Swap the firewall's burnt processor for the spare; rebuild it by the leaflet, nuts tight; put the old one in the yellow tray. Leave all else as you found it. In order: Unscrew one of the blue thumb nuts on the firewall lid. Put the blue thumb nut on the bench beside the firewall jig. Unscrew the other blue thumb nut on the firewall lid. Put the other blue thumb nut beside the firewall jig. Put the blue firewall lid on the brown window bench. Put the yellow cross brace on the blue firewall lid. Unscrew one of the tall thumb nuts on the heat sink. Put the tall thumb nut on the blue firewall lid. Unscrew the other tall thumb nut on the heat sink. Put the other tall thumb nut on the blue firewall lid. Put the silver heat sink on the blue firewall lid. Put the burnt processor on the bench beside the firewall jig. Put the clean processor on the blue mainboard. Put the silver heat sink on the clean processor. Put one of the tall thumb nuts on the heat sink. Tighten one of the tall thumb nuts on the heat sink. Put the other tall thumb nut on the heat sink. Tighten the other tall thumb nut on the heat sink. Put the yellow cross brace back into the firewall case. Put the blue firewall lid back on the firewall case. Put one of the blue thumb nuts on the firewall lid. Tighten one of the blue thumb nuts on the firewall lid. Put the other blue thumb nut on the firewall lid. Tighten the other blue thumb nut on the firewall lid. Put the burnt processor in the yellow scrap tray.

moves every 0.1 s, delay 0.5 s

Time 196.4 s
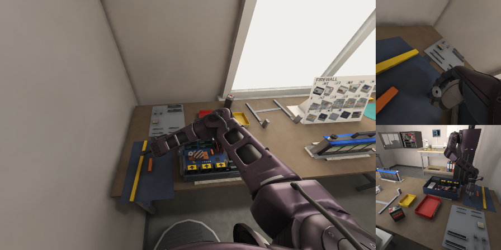C548 R468657342500600500491500600018t512524604i520555605m505554605r491536547l482535543e528577314 E488548

R500500499500499500500t500498500i500502500m500502500
Rt500496500i500504500m500504500e504504499
Rt500492500i500510500m500510500r500500501l500500501
Rt500492500i500508500r501497503l501498502
R499499500r500498505l501498504
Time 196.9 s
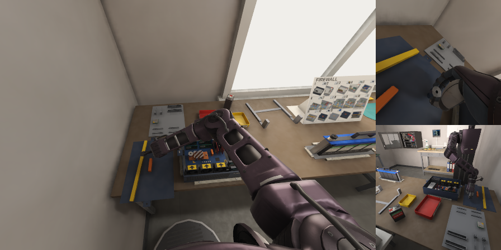C548 R468657342500600500491500600019t512523604i520555605m505555605r491536547l482535543e528577314 E488548

Ri500501500r500499503l500499503
R499497499t501495500i500504500m500504500r500500502
R500489499m500504500r500500502l500501503
R500478499
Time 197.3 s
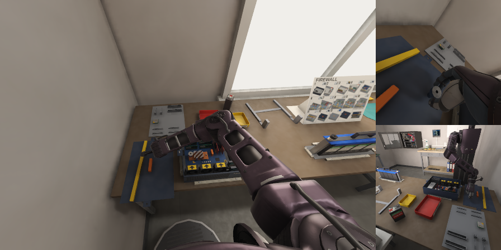C548 R468657342500600500490500600032t512517604i520562605m505562605r491536547l482535543e529578314 E488548

R499464499r500500502l500500501
R500455498i500501500r500500502l500500501
R505452497500502500500e510464508
R512454496500504500500r500500502e511454507
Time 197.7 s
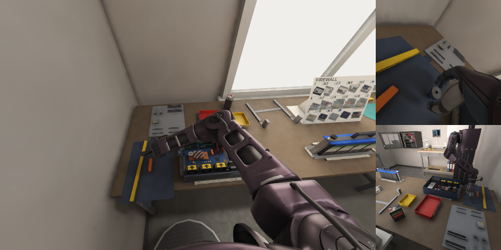C548 R468656342500600500490500600043t512511604i520567605m505567605r492534552l482533547e529577315 E488548

R527468493500508500500r500500501e514456505
R541485489499511500500l501499501
R549496487499513500500
R552500487500514499500e519472498
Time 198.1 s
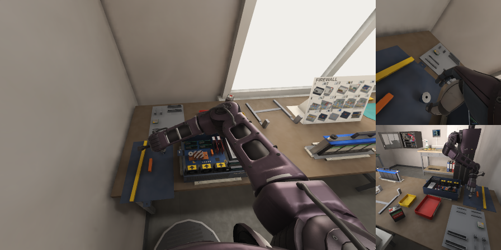C548 R469641342500600500491500600047t513509604i520569605m505569605r492534554l482534549e533566318 E488548

R551502487500514499500e515471497
R547506488499514499500e523490497
R535522490499511500500e520514499
R522536494500506500500e507526501
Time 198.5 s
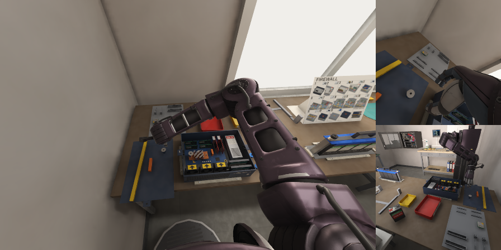C548 R482629339499600500503500600047t513509604i520569605m505569605r492534555l482533550e544553319 E488548

R509537497500503499500
R501528499
R499516499
hold
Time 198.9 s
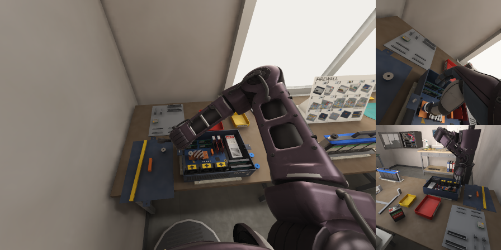C548 R502632334499600500522500598047t513509604i520569605m505569605r492534555l482533550e552549318 E488548

hold
hold
R499501499t500505500i500495500m500495500
R498504499
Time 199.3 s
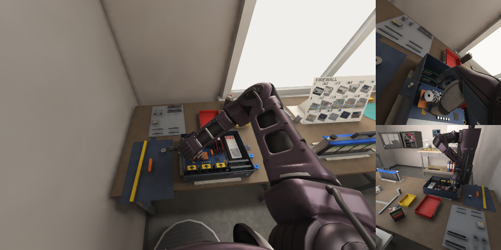C548 R505646333500600500526500596047t513509604i520569605m505569605r492534555l482533550e550559318 E488548

R499507499500507500500t500505500i500495500m500495500
R499509499500514500500t500504500i500495500m500495500e490511500
R499509499500518500500t500504500i500495500m500495500e487512500
R499507499501519500500t500504500i500496500m500495500e485507501
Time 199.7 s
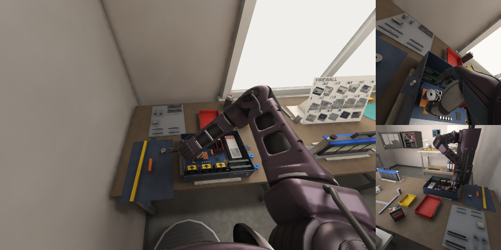C548 R505647333500600500526500597045t513510604i520568605m505568605r492534555l482533550e550559318 E488548

R499504499501519500500t499504500i500495500m500495500e482502501
R499501499500517500500t499504500i500496500m500495500e482496501
R499499499500511500500t500504500i500496500m500495500
Rt500504500i500496500m500495500
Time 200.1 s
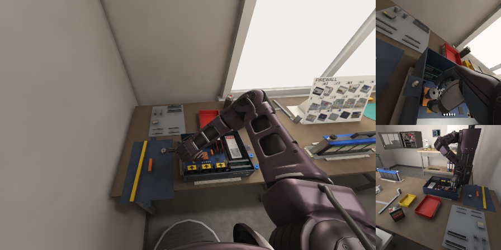C548 R505650333500600500542500591032t513516604i520561605m505561605r492534555l482533550e547563318 E488548

Rt500505500i500495500m500500499
R500500499500499500500t500501500i500499500m500499499
Rt501509498i499497499m500494498r500500499l500500499
R499500499500496499500t502518494i498493497m500490497r500500497l500500498
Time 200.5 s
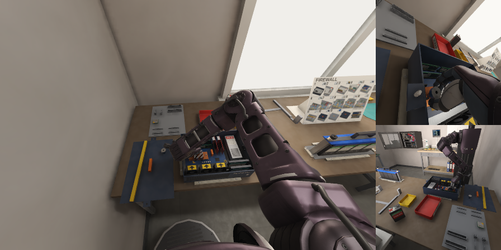C548 R505651333499600500561500579022t512521604i520556605m505555605r492534555l482533550e541563318 E488548

R499500499500478499500i499492497e505490501
R499499499500458500500t502518495i499491498m499491497l501500498
R499499499499449501500t501518494i499490497r500500498l501500498e539496497
R499499499499447500500t501521493i498489497m500490496r500500498e556510491
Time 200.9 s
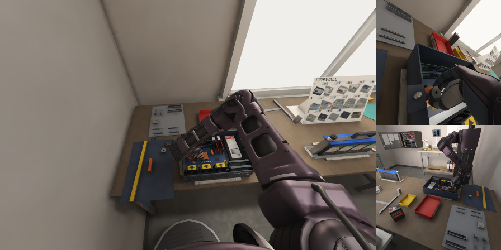C548 R505651333499600500561500579020t513522605i520554605m505554605r492534555l482533550e541563318 E488548

R499500499500447500500t502522492m500489495r500500498l500500498e561513486
R499500498501447501500t502523492i498488496r500500498l500500498e555512482
R499499498500446501500r500500498e545508482
R499499498500450500500r500501498l500501498e530501487
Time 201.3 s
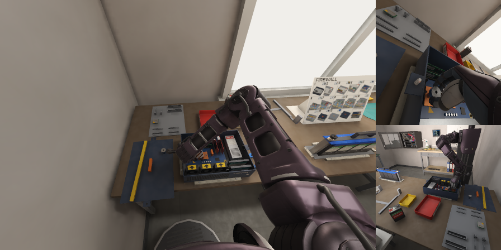C548 R505651333500600499517501599017t513523604i520554605m504553605r492533552l483533547e549559318 E488548

R499499499500468501500
R499499499500488501500
hold
Rt501523492r500501499l500501499
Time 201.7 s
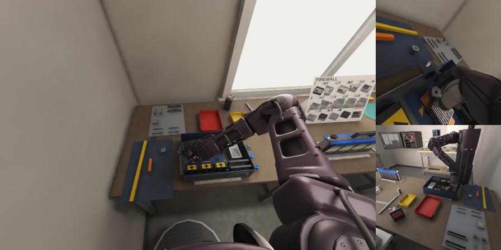C548 R505651333500600500443501582017t513524604i520554605m504553605r492533550l482533545e570564312 E488548

Rt500517494i499490497m500492497
Rt500506498i500497499m500497499l500499500e503503498
R499500498t500499500i500501500m500501500r500499501l500499501
Rt500497500i500503500m500503500e504506497
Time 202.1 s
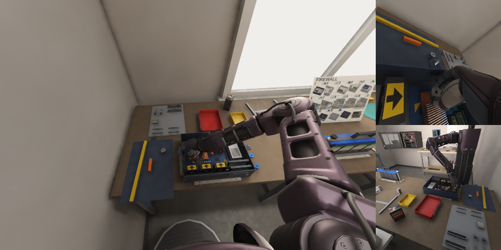C548 R505651333500600500422500562017t513524604i520554605m504552605r492534548l482534544e574563310 E488548

R499500498500504500500t500496500i500505500m500505500
R499500499500520500500t500496500i500505500m500506500r500500502l501499502
R499499499500538500500t500498500i500502500m501505500r500501504l501498502
R500499499500547500500m501502500r500500504l500500504e490527498
R500499499501549499500e479520505
